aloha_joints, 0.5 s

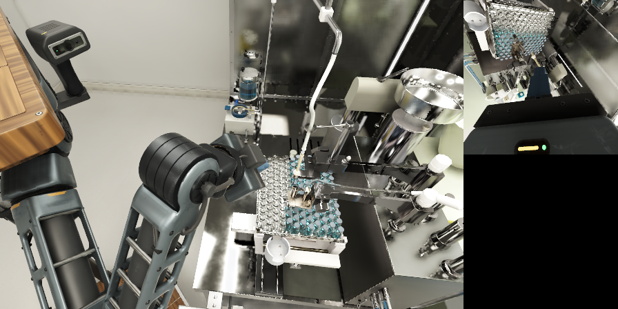R joints 105 59 -45 133 88 -94 35, 623 -304 1313, 74 12 -67, 20 90 38, 0. Torso joints 480. Camera 399 -500 1686, 41 51 -76, 78 -62 0
[1.831, 1.038, -0.788, 2.319, 1.538, -1.644, 0.616, 0.00, 0.480]

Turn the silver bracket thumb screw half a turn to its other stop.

[1.886, 0.851, -0.871, 2.336, 1.365, -1.529, -0.100, 0.00, 0.479]
